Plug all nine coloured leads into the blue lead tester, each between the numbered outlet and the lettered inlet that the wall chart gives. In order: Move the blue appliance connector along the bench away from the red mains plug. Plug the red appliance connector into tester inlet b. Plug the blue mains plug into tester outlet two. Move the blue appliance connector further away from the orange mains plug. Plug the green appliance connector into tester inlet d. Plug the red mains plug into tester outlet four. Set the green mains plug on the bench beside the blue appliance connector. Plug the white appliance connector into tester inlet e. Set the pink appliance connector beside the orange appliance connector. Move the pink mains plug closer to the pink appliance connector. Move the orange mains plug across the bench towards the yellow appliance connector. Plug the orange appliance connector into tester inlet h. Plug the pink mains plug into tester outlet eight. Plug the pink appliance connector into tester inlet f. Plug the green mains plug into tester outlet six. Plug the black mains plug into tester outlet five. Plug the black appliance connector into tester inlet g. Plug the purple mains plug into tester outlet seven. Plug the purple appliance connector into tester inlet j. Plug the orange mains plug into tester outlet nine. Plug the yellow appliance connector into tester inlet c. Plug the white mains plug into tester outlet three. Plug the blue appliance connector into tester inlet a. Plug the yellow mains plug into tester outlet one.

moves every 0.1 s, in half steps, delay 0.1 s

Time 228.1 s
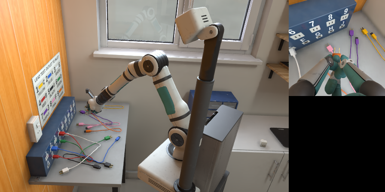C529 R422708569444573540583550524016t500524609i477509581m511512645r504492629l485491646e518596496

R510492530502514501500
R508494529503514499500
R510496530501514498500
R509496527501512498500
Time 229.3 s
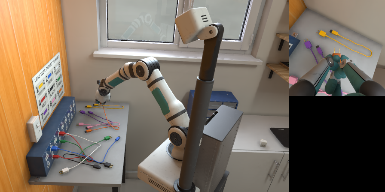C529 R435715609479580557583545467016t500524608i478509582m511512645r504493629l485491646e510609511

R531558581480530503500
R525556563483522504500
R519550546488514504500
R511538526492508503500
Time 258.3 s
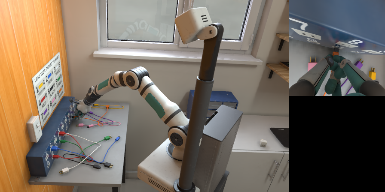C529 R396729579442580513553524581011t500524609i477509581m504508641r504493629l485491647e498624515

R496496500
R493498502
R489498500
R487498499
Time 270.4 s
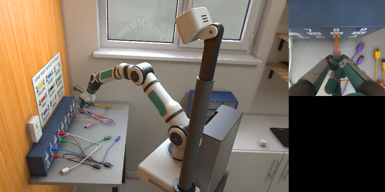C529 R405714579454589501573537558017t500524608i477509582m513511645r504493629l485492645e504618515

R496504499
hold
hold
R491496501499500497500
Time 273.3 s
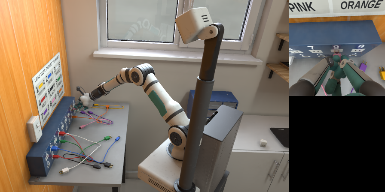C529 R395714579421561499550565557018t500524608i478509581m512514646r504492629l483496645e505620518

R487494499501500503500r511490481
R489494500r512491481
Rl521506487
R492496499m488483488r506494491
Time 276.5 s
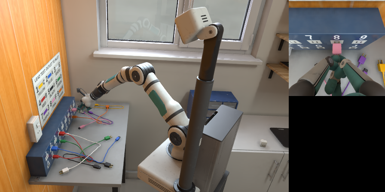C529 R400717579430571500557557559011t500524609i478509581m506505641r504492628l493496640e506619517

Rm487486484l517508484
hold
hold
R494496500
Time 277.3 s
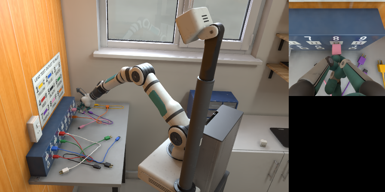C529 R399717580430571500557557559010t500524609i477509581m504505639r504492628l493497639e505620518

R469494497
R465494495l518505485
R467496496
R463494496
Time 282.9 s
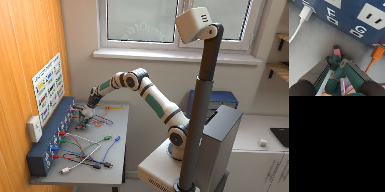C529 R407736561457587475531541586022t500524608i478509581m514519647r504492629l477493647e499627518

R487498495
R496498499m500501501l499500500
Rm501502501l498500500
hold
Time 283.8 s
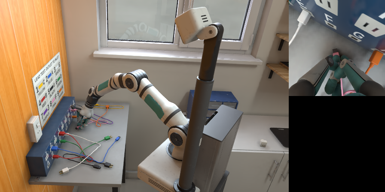C529 R405736560457587475531541586017t500524608i478509581m510514647r504492629l484495647e497629518

Rm497497499l501501498
Rl501502497
Rl501503496
Rl502504497
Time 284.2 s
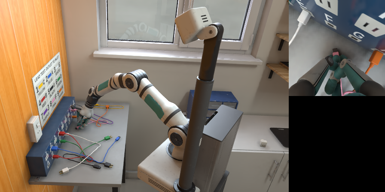C529 R405736560457587475531541586016t500524609i477509581m509512648r504492628l484494647e497629518

Rl503504498
Rl504504499
hold
hold
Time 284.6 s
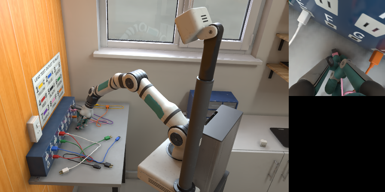C529 R405736560457587475531541586015t500524608i478509582m509512648r504493629l483496646e497629518

Rm488484488l517504493
Rm487483487l521505487
Rm488485488
Rm487489490l517510487
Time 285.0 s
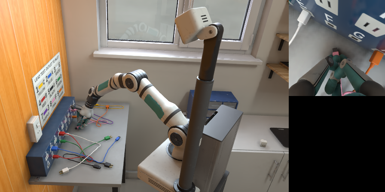C529 R405736560457587475531541586014t500524609i477509581m509508646r504492629l486493647e497629518

Rl515512488
Rm486489489l514513489
Rm486488489
hold
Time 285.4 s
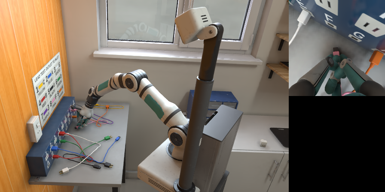C529 R405736560457587475531541586014t500524608i478509582m510509646r504493629l488493645e497629518

hold
R501490496500506500500
R502482490500512500500
R500480483501520503500
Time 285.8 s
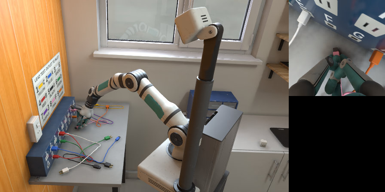C529 R404735560456587475533541585015t500524609i477509581m510509647r504492629l488493645e498628518

R500482478501528503500
R500484472501536503500
R501486470501540503500
R499488470502540501500
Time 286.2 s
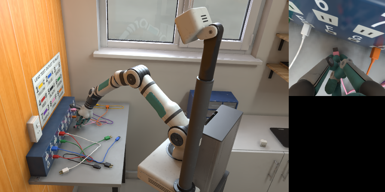C529 R404732556451586486549541577015t500524608i478509582m510509647r504493629l488494645e500619512

R499490470502540501500
R500492472501536503500
R500492477501532503500
R500494483500524500500
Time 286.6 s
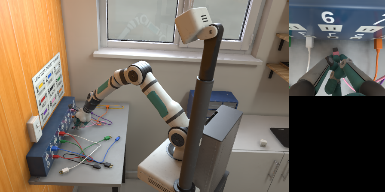C529 R403730550448585502569541560015t500524609i477509581m510509647r504492629l487494645e501612504

R501496487500514500500
R502496494502508501500
hold
R502498501
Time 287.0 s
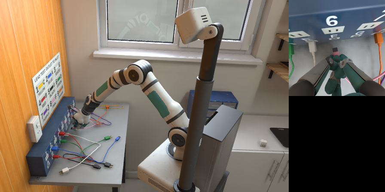C529 R403729547448585509576541550015t500524608i477509582m510509647r504493629l487494645e501610500

hold
hold
hold
R494500498503506499500
R484500498505510498500
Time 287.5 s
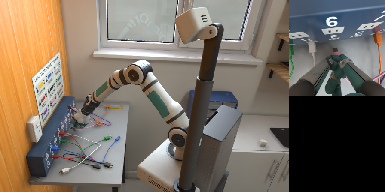C529 R403729547448585510576541550015t500524608i478509582m510509647r504493629l487494645e501610500

R479498498505510498500
R483496500504508500500
R489496500
R491496501
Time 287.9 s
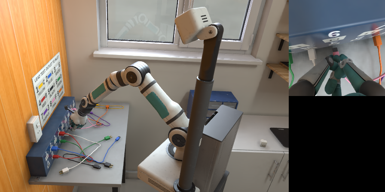C529 R398729547451585516580538546015t500524609i477509581m510509647r504493629l487494645e499611498

hold
hold
hold
hold
hold
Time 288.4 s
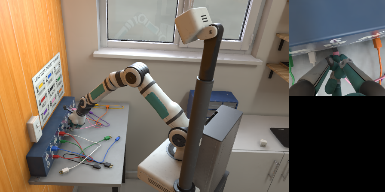C529 R397729547451585516580538546015t500524609i477509581m510509647r504493629l487494645e498612498

R498498499
R494498500
R492498499
R494496500
R496496500
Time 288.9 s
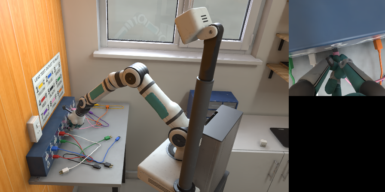C529 R395729547451585516580538546015t500524608i478509582m510509647r504493629l487495645e497613498

hold
hold
hold
hold
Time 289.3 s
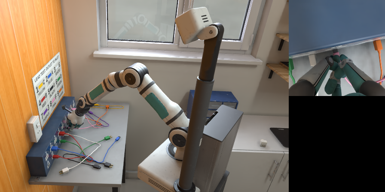C529 R395729547451585516581538546015t500524608i478509582m510510647r504493629l487496645e497613498

hold
R496498500
R492498499
R487498499
R487498499
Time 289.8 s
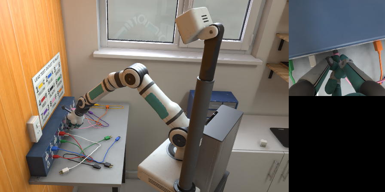C529 R394729547451586516581538546016t500524608i477509582m511511647r504493629l487499644e496613498

R490498498
hold
hold
hold
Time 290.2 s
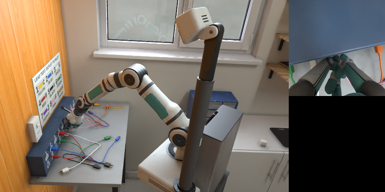C529 R393729547451586516581538546016t500524608i478509582m512511647r504493629l487501643e496614498

Rm499500498l499499498
Rm506509500l490497500
Rm506509500l490496500
R503498499500500500500m507509499l490496499
Rt500505490m501503501l492495501
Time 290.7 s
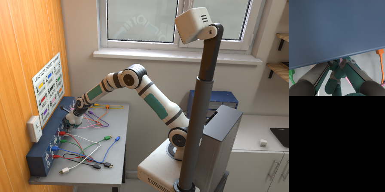C529 R392729547451585516580538546022t500524609i477509581m517518647r504493629l479498643e495614498

Rt500506487m498499501l496497502
Rt500505489m496498500l499498502
R502498501t500504490m497498499l501498503
Rl502498503
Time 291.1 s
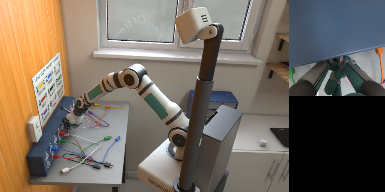C529 R392729547451585516581538546022t500524610i478509580m516519647r504492628l474495644e496614498

Rt500504491l502499502
Rm499500500
Rm499501500l501500500
R504498500l501499500
R513500501497492501500
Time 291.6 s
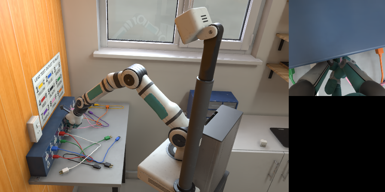C529 R392729547451585516581538546021t500524608i478509581m514519647r504492628l476493647e496614498

R523502502497484503500
R526502504494482504500
R524504505494482504500
R525506503494480504500
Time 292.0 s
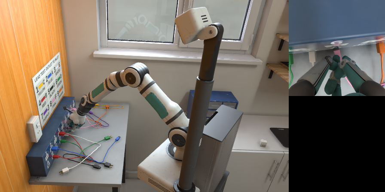C529 R396730547448585508574541553021t500523609i477509581m514519647r504492628l477493647e498613500

R523506502494482504500t500505491
R514502501497490503500
hold
hold
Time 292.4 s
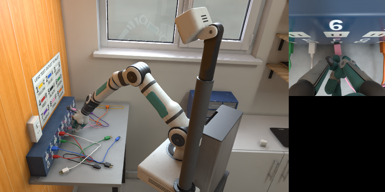C529 R400731547445584500568544559021t500524608i478509581m514519647r504492629l477493647e499613504

hold
Rm493490499l510503500
Rm487483488l521507488
Rm487483488l521507488
Rm488483486l520506486
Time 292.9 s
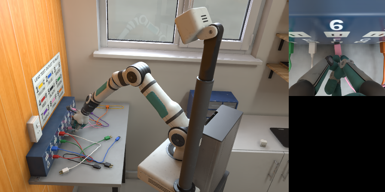C529 R400731547445584500568544559015t500524610i477509581m508511644r504492628l486496645e499614504

Rm489485484l518506484
Rm488485484
hold
Rl517508484
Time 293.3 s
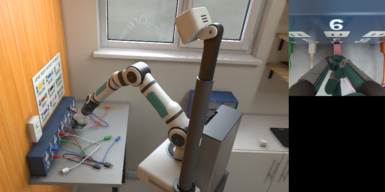C529 R400732547446584500568544559011t500524608i478509581m506505639r504492628l494497638e499614504

Rm487486484
hold
Rm488486484
hold
R502496501
R496496500
R489494500
R483494500
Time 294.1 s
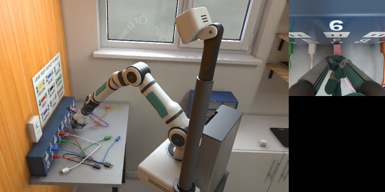C529 R399732547446584500568544559011t500524609i477509581m506505639r505492628l495497638e499614504

R478494500m487486485
R476496501m487486484
R476490501
R472492500
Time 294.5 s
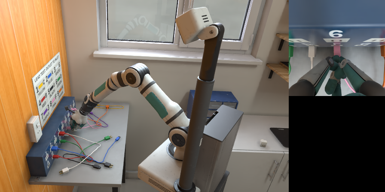C529 R397732547446584500568544559012t500524607i478509581m504508639r504493628l493500638e498615504

R468492500
R465492501
R463492503
R465492501
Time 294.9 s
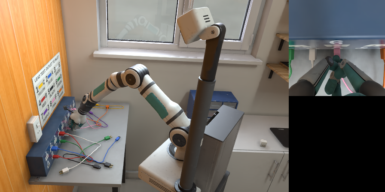C529 R395731547446584500568544558015t500524609i478509581m499513638r504492628l488506638e497617504

R470494501
R484498502
R499498502
R512500502
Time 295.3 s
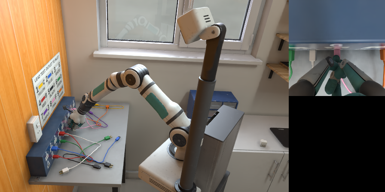C529 R395731547446584500568544558016t500524608i478509581m498515638r504492628l487507638e497617504

R518500503
R514496501l521502485
Rl519505485
hold
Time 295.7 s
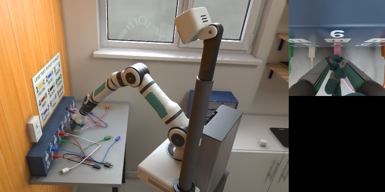C529 R397732547446584500568544559012t500524607i478509581m504508638r504492628l493500638e498615504

hold
Rm510512508l490497500
Rl490496500
Rl489495502
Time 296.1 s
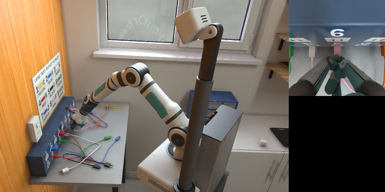C529 R398731547446584500568544559013t500524608i478509581m505508639r504492628l492499638e498614504

Rl487494507
Rl493497506
Rl496498505
Rl499499504
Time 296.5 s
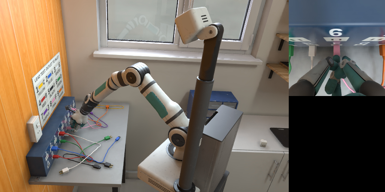C529 R398731547445584500568544559021t500524607i478509582m514519646r504492629l477493643e499614504

hold
hold
R513480499l501500500
R525460497499504502500
R534442494496526509500
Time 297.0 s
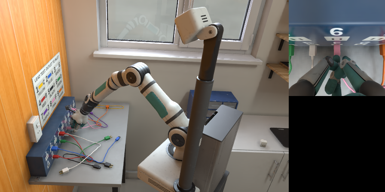C529 R399730547446584500568544559022t500524608i477509581m514520646r504492629l476492647e500613503

R539434487494550515500
R541432482495562519500
R540438479495566519500
R543450478493568517500
